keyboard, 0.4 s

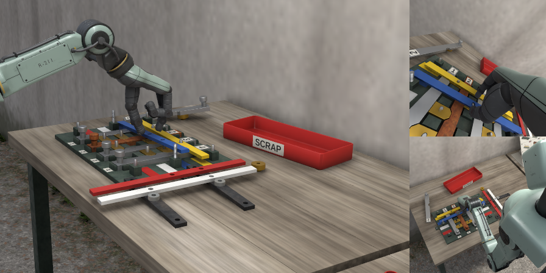R -125 452 1528, 5 100 2, 88 -5 46, 13, tips 20 34 149, 21 79 150, 8 52 90, -13 49 79. Base. Camera 501, 0 30 95, 100 -1 0

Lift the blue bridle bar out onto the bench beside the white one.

> f14 s1 q1 x9 thumb 0 7 0 index 0 -5 0
